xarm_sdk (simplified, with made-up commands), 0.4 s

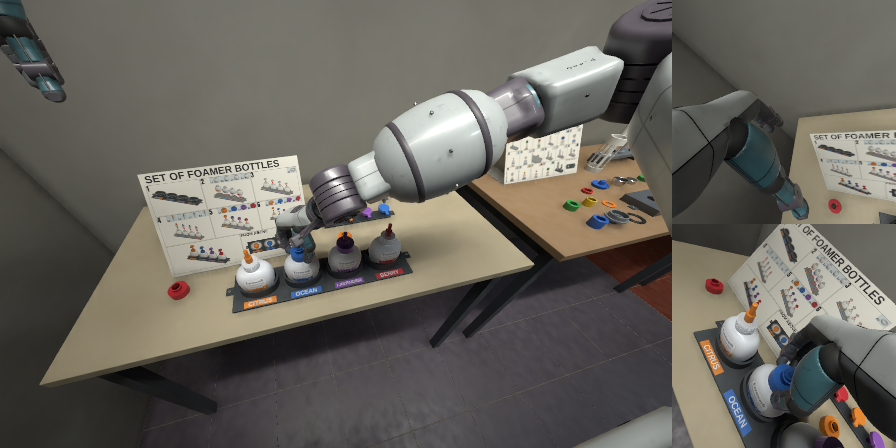R 603 -21 122, -1 0 -100, 84 55 -1, 40, tips 21 28 153, 34 87 154, 9 89 154. L 699 299 502, -1 0 -100, -85 -52 1, 119, tips 21 14 152, 30 -130 154, 6 -130 154. Base. Head -14 44. Camera 215 -21 577, 70 -18 -69, -25 -97 0
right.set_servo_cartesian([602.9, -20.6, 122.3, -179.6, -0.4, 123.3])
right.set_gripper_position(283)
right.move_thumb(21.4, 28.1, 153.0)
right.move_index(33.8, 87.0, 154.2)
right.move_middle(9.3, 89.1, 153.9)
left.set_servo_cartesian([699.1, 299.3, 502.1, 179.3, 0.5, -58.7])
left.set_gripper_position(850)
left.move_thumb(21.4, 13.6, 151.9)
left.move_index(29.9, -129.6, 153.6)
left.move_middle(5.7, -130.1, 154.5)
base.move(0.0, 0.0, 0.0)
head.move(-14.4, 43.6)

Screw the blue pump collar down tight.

right.set_servo_cartesian([604.8, -20.1, 120.1, -180.0, 0.0, 79.5])
right.set_gripper_position(179)
right.move_thumb(23.9, 51.3, 146.9)
right.move_index(32.5, 76.0, 151.5)
right.move_middle(8.9, 77.4, 150.6)
left.set_servo_cartesian([699.7, 299.8, 501.6, 179.3, 0.5, -58.7])
base.move(-0.1, 0.2, 0.0)
